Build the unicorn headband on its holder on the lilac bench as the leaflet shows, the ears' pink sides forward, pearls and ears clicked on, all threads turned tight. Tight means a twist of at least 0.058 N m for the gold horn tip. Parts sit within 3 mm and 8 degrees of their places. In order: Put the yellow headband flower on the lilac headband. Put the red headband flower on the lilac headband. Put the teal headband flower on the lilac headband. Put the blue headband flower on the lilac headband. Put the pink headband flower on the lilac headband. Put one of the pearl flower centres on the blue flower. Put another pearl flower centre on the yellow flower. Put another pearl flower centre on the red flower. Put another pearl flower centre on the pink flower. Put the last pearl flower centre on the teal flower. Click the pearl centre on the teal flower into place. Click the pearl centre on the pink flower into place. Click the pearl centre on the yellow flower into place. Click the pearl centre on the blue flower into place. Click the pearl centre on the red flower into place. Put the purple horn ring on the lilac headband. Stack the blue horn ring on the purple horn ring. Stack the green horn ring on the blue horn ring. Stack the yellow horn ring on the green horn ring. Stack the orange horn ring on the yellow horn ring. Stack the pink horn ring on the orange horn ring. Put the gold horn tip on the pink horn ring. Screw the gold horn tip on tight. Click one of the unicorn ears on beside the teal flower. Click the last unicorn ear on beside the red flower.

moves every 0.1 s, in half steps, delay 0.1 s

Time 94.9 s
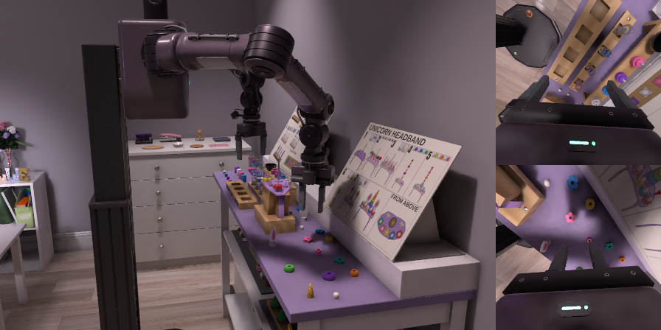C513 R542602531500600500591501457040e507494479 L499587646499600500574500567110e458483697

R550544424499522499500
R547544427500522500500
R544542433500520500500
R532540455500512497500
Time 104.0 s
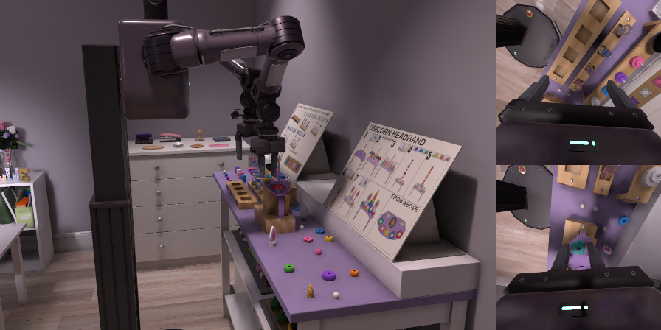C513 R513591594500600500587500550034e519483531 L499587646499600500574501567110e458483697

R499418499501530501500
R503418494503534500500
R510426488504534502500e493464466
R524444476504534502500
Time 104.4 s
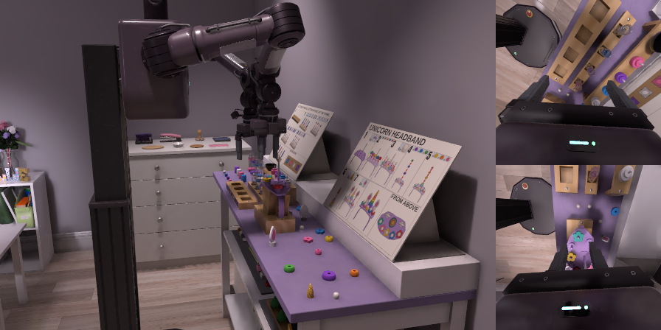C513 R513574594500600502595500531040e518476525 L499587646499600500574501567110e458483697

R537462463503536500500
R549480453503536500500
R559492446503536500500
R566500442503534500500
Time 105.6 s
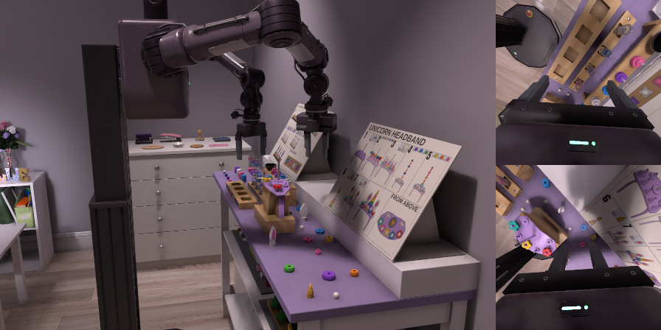C513 R549571563504600509587500451040e513479494 L499587646500600500574500567110e458483697

R507578493503534497500e508540506
R502586496502536496500e509542513
R500588497502536496500
R500588500504536496500
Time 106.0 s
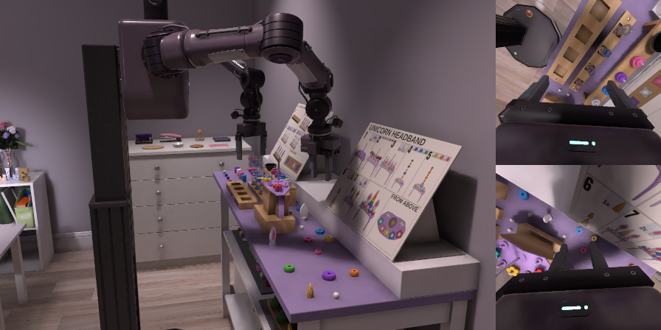C513 R552588561509599509571500429040e514487494 L499587646499600500574500567110e458483697

R500588500504534496500
R499588499502534496500
R499584499502534496500
R499568499502526496500
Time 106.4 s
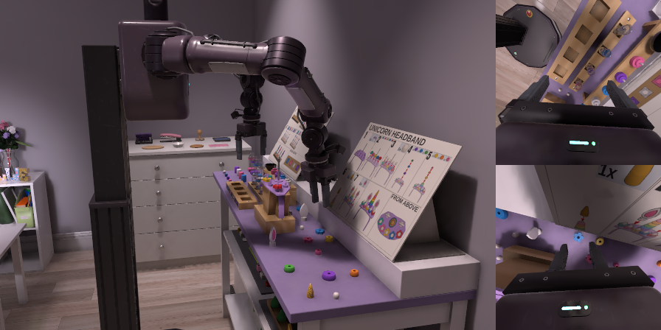C513 R552608561513599508549500413040e515500498 L499587646499600500574500567110e458483697

R499546499500518497500
R497522500501510499500
hold
hold
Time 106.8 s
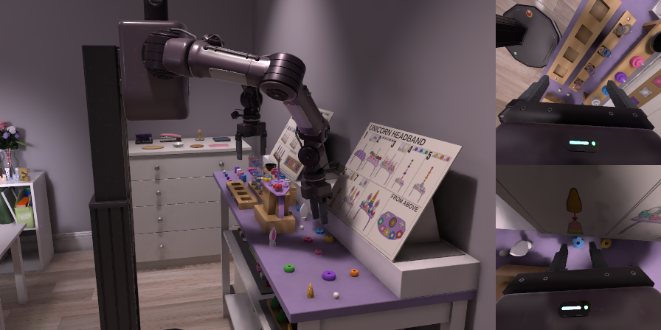C513 R552619561516599506535500407040e515507501 L499587646499600500574500567110e458483697

hold
hold
hold
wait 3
R499514501
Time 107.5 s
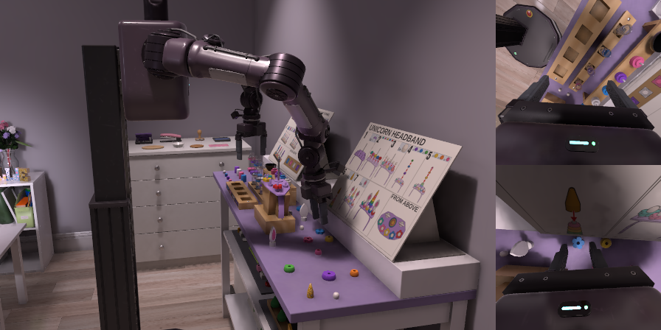C513 R552619561516598506535500406040e515507500 L499587646499600500574500567110e458483697

R499532501
R497538500
R499534499
R497522497
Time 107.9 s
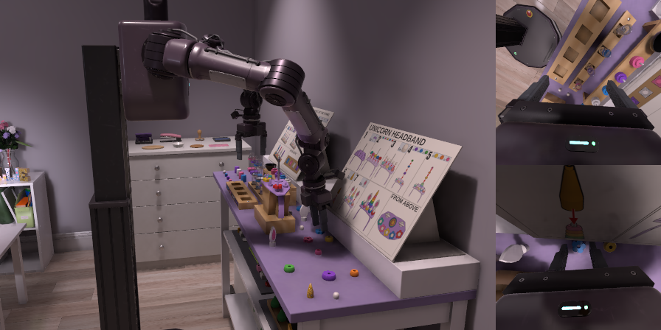C513 R552626561516598506535500406040e515511503 L499587646499600500574500567110e458483697

hold
hold
R497498500500498500460
hold
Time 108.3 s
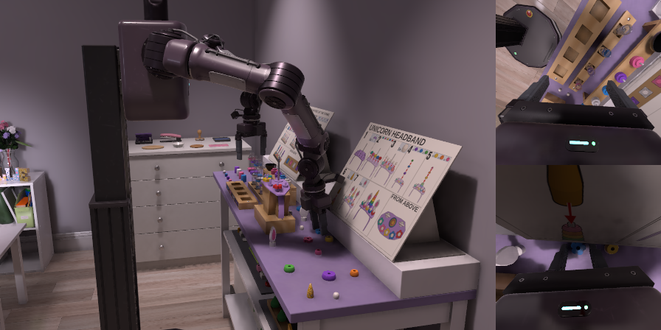C513 R552628561516598506536500407040e515512503 L499587646499600500574500567110e458483697

R499498499
hold
hold
hold
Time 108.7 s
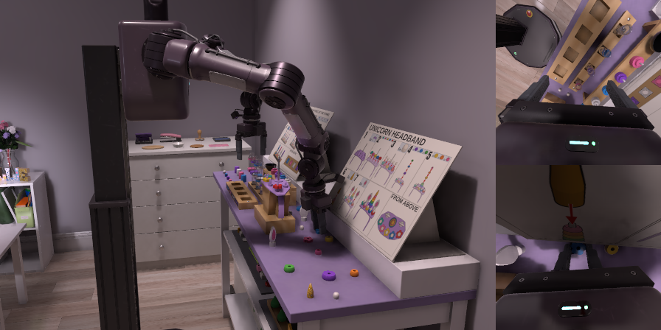C513 R552628561516599506536500407027e515512503 L499587646499600500574500567110e458483697

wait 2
R499474499500498500500
R497450500500492500500e506466495
R497440500500480500500
R497440500500468500500
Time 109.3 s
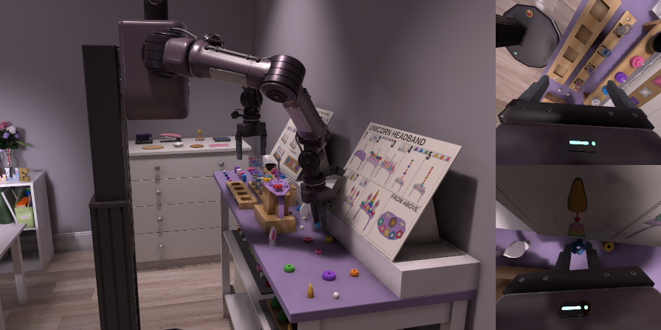C513 R552621561516598507541500409027e515508502 L499587646499600500574500567110e458483697

R497440500500464500500
R497440500500462500500
R497440500500462500500
R497440500500462500500
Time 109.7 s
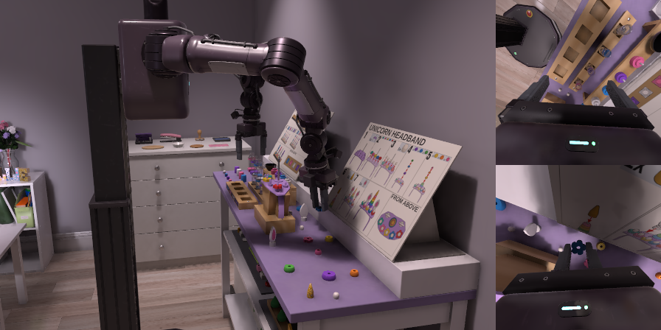C513 R552608561513598511565500424027e515499497 L499587646499600500574501567110e458483697

R496440501500462500500
R496440501499464501500
R493442501500464500500
R487448501500462500500
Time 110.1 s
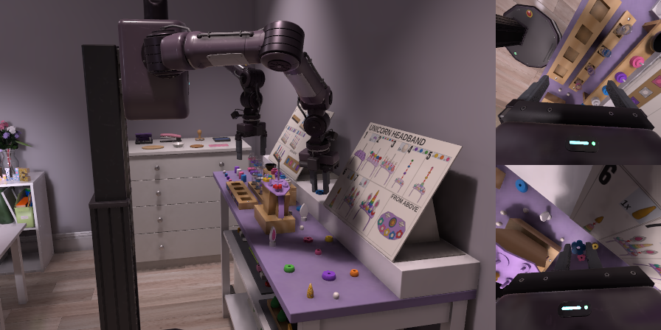C513 R551594562510598514584500445027e514490494 L499587646499600500574500567110e458483697

R479456503500462500500
R470462506500462500500
R459468505500464500500
R453474508500464500500e496476498
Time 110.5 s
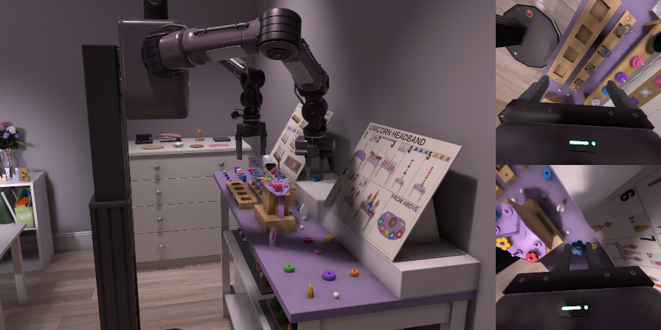C513 R546585563505598517596499472027e513484491 L499587646499600500574500567110e458483697

R446480509500462500500
R442482510499462501500
R440484511499462501500
R440484511501462501500
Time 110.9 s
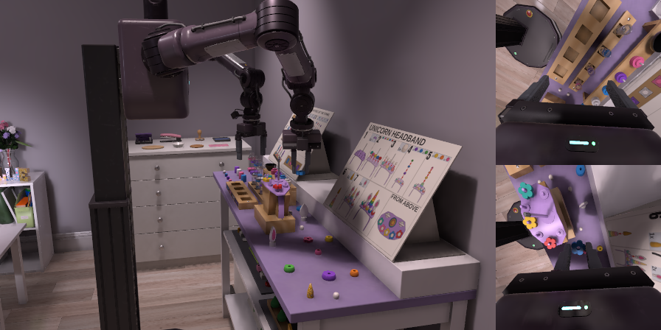C513 R534581565500599517600500501027e511480490 L499587646499600500574500567110e458483697

R440484509501464501500
R440484509500464500500
R442484510500462500500
R446490509500464500500
